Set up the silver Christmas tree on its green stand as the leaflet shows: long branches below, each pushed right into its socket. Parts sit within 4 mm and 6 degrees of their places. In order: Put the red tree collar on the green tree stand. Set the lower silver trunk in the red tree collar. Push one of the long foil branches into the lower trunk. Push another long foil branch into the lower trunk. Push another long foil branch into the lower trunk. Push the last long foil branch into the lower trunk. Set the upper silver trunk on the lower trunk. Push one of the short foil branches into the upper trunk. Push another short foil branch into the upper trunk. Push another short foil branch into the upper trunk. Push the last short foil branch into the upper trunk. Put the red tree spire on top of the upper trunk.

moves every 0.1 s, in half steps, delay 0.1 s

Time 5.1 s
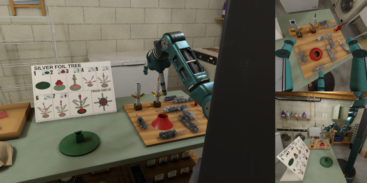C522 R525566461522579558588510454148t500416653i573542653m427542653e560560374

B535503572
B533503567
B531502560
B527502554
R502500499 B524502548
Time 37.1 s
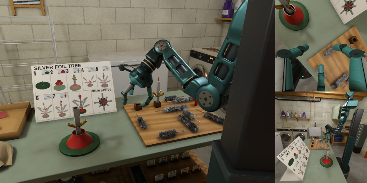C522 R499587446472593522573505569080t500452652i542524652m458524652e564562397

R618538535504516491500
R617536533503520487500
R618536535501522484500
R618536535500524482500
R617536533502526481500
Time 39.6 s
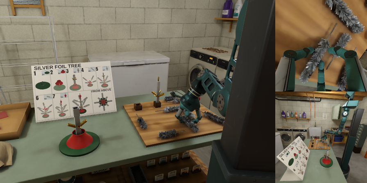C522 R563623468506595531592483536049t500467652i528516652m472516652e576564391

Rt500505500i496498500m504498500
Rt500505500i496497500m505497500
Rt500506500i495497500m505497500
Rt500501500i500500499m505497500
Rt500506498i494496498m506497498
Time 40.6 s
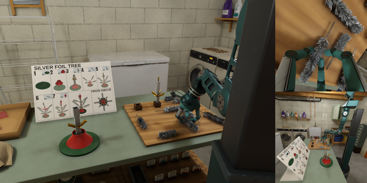C522 R563623468505595531592483536028t500466653i514508648m486508648e576564390

Ri490492494m511491493
Ri490491494m511490493
R500500500i491490494m511489493
R500490500i491489494m510489493
R500480500i492489494m510488493
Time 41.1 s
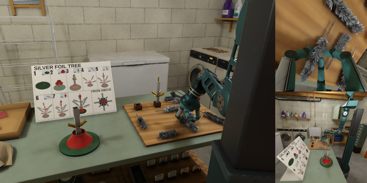C522 R563622468505595531592483536027t500466653i514508648m486508648e576564390

R500472500i492488494m509487493
R500466500t500532485i493487494m508486493
R501464502i494487494m508486493
R501468502i494487495m507485493
R500482500i495486495m506485494
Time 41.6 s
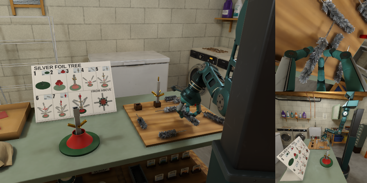C522 R563614468506595531592483536027t500466653i514508648m486508648e576564391

Ri496486495m506485494
Ri496486495m505485494
Ri497485495m505484494
R497498499500498500500t500533485i497485496m504484495
R485494492501496502500t500533484i498485496m503484494
R467490483499494503500i499485496m503483495
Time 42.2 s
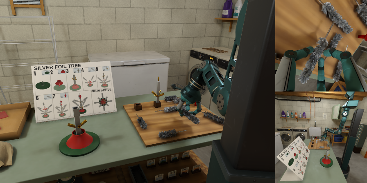C522 R563613468505595531591483537028t500466653i514508648m486508648e576564391

R441482467496488506500i499485496m503483495
R419476454496484509500i499485496m503483495
R405472445495482512500i499484496m503483495
R400468443495480512500i499484496m503483495
R396468440496480513500i499485496m503483495
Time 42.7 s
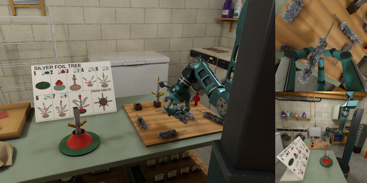C522 R543607456494596528587491549028t500467653i515508648m486508648e575564386

R394470441496480513500i499485496m503483495
R396472440496484513500i499485496m503483495
R396472440495488516500i499485497m503483495
R394476437493496517500i499485497m503483495
R393480435492502515500i499485497m503483495
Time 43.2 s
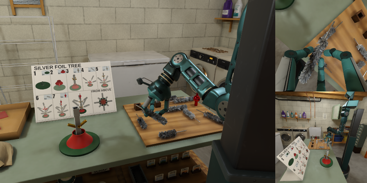C522 R514599440480595523579503561028t500467653i515508648m486508648e574565384

R395482434490506516500t500533484i499485496m503483495
R395480434488508517500i499485496m503483495
R397480433483510511500i499485496m503483495
R401480431477510503500i499485496m503483495
R402478426467510492500i499485496m503483495
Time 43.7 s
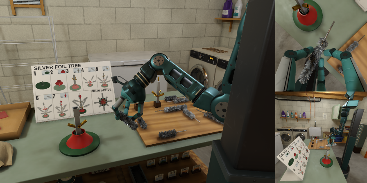C522 R486594420471595513582518554028t500467653i515508648m486508648e570564386

R407476421455510482500i499485496m503483495
R413476425453510477500i499485496m503483495
R419480433454508476500i499485497m503483495
R433490455463506480500i499485497m503483495
R451498482475504486500i499484496m503483495
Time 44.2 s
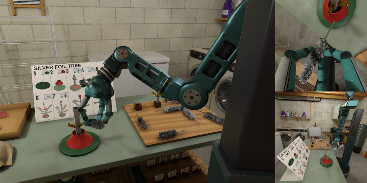C522 R463588399490597477590519539028t500467653i515508648m486508648e545558394

R471504501487502493500i499484496m503483495
R487508509495502498500i499484496m503483495
R495506507i499484496m503483495
Ri499484496m503483495
Ri499484496m503483495
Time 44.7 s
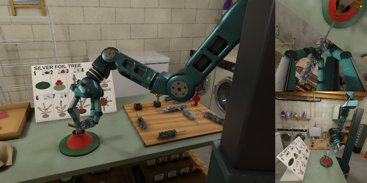C522 R457589399494595469592517536028t500467653i515508648m486508648e536553398

Ri499484496m503483495
Ri499484496m503483495
R496504506503500501500i499484496m503483495
R495506512i499484496m503483495
R495506512i499484496m503483495
R494506510i499484496m503483495
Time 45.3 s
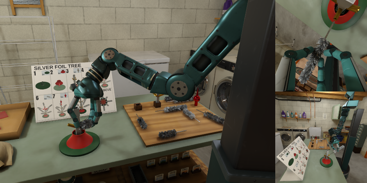C522 R457590401494595470592517536028t500467653i515508648m486508648e536552398

R494506510i499484496m503483495
R495504512i499484496m503483495
R494500514496500497500i499484496m503483495
R491498518491500496500i499484496m503483495
R492502520i499485497m503483495
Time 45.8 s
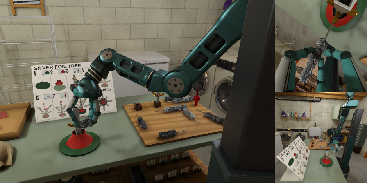C522 R455591403495595468592517536028t500467653i514508648m485508649e534551400

R492508520i499485497m503483495
R491512518i499485497m503483495
R489512519i500485497m503483495
R489512519i500485497m503483495
R489512519i500485497m503483495
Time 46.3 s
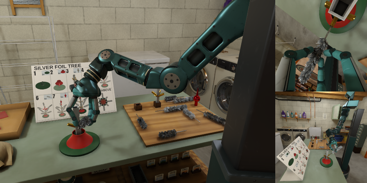C522 R454592406496594465592517536028t500467653i514508648m485508649e531548403

R492510515i500485497m503483495
Ri500485497m503483495
Ri500485497m504483495
Ri500485497m504483495
R496506509i500485497m504483495
R493508513i500485496m504483494
R492508515502502499500i500485496m504483494
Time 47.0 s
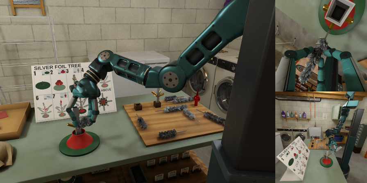C522 R453593407496594465592517536028t500467653i514508648m485508649e530547404

R490510516i500485497m504483494
R490510516i500485497m503483495
Ri500485497m504483495
Rt500530487i482490488m519489487
hold
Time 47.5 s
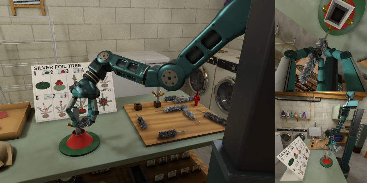C522 R453594407497594465592517536028t500467653i514508648m485508649e529546405

hold
R497506508t500524492i487493493m512493493
R501502502502500499500t500509498i496498499m503498499
R500502500t500501500i501501501m498501501
Rt500500499i502501501m497502501
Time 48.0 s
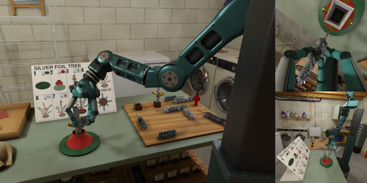C522 R453594407496594466592517536026t500464653i513507647m488507647e530547404

Rt500500499i503502500m497502500
R502498499500500500500t500499499i504502500
R502490499t500496500i509505502m492505502
R504480500t500490500i518510504m480512504
R510466502501498502500t500487499i522513504m477513503
